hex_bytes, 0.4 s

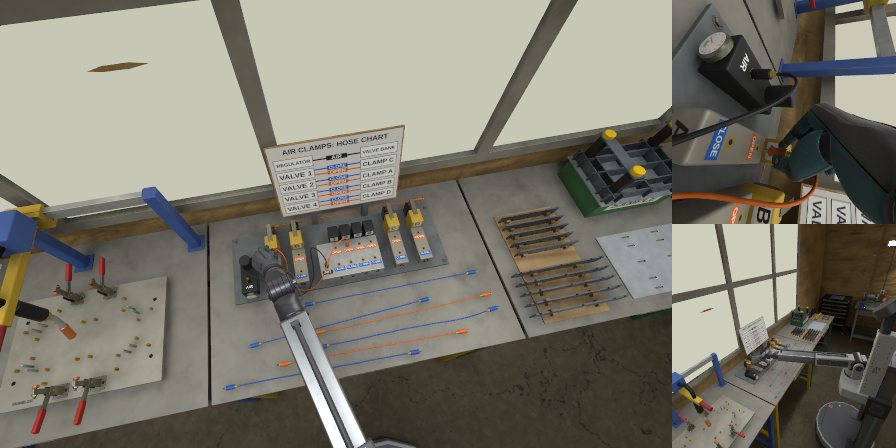R -245 1065 444, 21 71 67, -94 -4 33, 0, tips 16 39 123, 16 62 122, 7 33 74, -8 29 66, -17 30 59. Base. Camera 1165, -2 88 47, 100 2 0

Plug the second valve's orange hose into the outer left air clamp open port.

8717F18717F581480DFFF800800800800800800800800800800800800800800800800800800
